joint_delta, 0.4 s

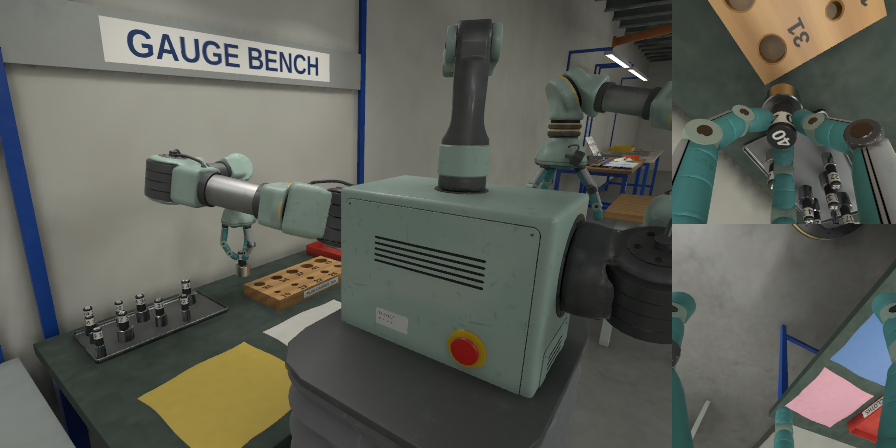R joints 116 15 -86 89 -108 124 124, 453 -20 1181, 0 0 -100, 0 100 0, 142, tips 0 -82 147, 71 41 147, -71 41 147. L joints 71 119 -77 97 131 -103 99, 145 684 996, 0 0 -100, -1 -100 0, 17, tips 0 15 146, 16 -10 146, -13 -8 146. Torso joints 374. Base. Camera -482 -213 1372, 73 63 -26, 65 -76 0

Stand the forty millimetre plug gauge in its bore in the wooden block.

R499501501502500500501500 L451354596425498447603485t500484491i480513488m519511488 B500500500
